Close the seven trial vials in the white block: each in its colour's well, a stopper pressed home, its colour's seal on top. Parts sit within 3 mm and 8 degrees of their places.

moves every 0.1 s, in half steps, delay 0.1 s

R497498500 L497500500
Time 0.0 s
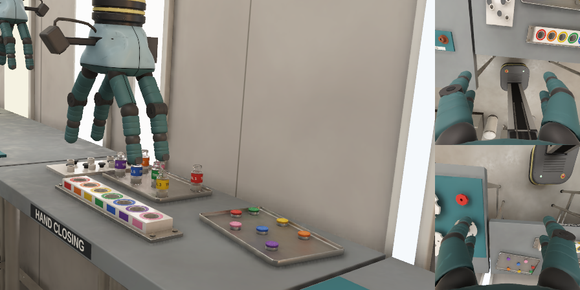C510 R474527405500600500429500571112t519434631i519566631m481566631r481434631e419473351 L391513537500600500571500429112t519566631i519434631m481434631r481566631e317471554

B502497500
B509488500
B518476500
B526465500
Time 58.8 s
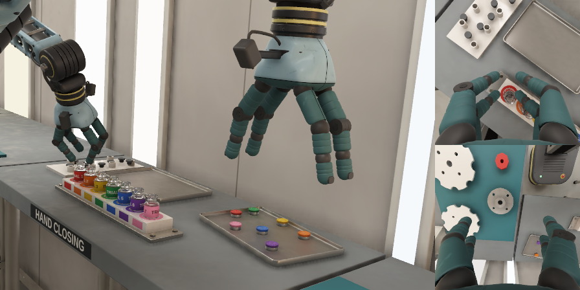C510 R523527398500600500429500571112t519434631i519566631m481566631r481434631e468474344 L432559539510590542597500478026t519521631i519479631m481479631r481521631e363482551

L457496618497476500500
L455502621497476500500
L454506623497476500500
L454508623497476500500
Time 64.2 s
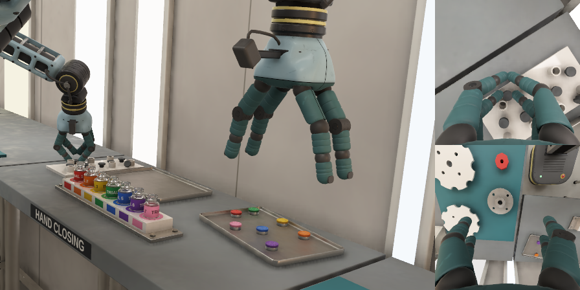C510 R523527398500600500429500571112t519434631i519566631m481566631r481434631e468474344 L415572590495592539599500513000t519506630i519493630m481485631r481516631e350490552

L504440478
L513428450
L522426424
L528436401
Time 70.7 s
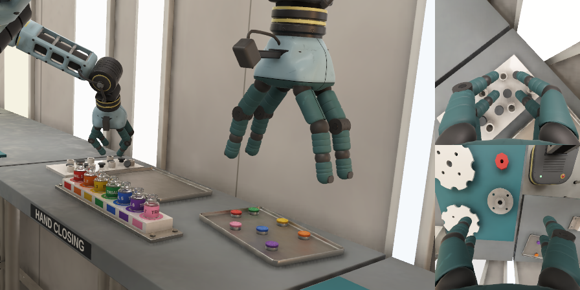C510 R523527398500600500429500571112t519434631i519566631m481566631r481434631e468474344 L437567594500587550600500500027t519522631i519479631m481478631r481522631e368490550

L498528499
L497526500
L497520500
L497514500t500495500i500505500m500505500r500494500
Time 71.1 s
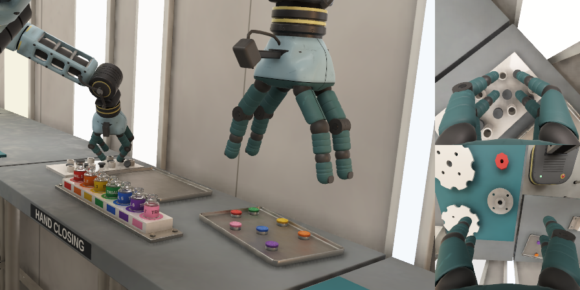C510 R523527398500600500429500571112t519434631i519566631m481566631r481434631e468474344 L437571594500587550600500500027t519522631i519479631m481478631r481522631e369492550

hold
L498504499t500495500i500505500
Lt500495500i500505500m500505500r500494500
Lt500495500i500505500m500505500r500494500
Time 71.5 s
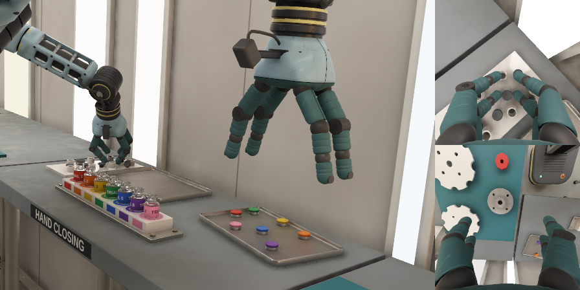C510 R523527398500600500429500571112t519434631i519566631m481566631r481434631e468474344 L438572594500587550600500500016t519516631i519484631m481483631r481517631e370493550

Lt500495500i500505500
Lt500495500i500505500m500499500r500499499
Lt500495500i500505500
Lt500495500i500505500
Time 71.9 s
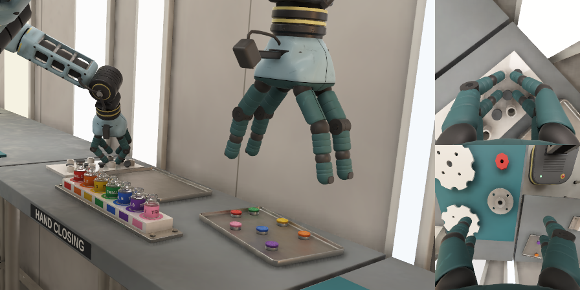C510 R523527398500600500429500571112t519434631i519566631m481566631r481434631e468474344 L438572594500587550600500500004t519510631i519490631m481484631r481517631e370493550

Lt500495500i500505500
Lt500499499i500502499m500502499r500498499
Lt500497498i500505497m500507498r500493498
Li500506497r500492498
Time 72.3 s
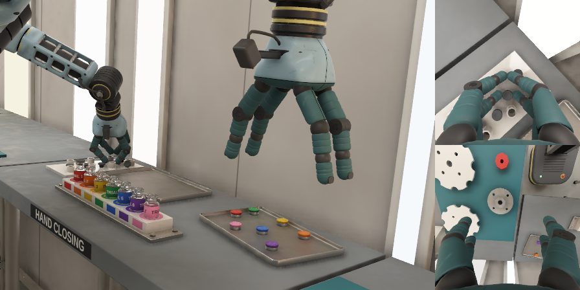C510 R523527398500600500429500571112t519434631i519566631m481566631r481434631e468474344 L438572594500587550600500500000t519507631i519493631m481484631r481516631e370493550

Lm500507498
Li500503499m500505499r500494499
L497498500
L497490500
L497474490t500498499
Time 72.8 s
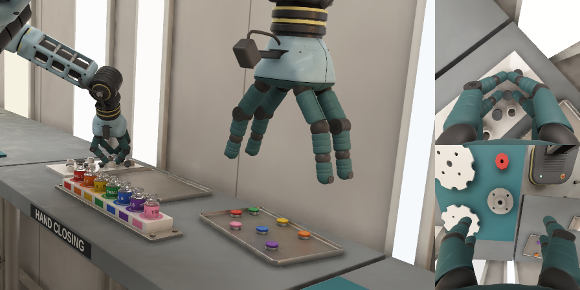C510 R523527398500600500429500571112t519434631i519566631m481566631r481434631e468474344 L438572594500587550600500500000t519506630i519493631m481485631r481516631e369493550

L499452472
L499438442r500495498
L501434408
L501440381
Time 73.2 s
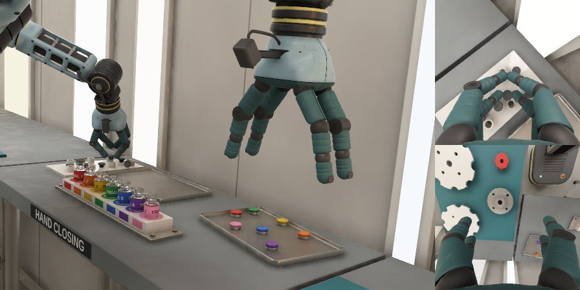C510 R523527398500600500429500571112t519434631i519566631m481566631r481434631e468474344 L438565589501587550600500500000t519506630i519493631m481485631r481515631e367488550

L503450365
L502460360e516468492
L503468355
L502474352
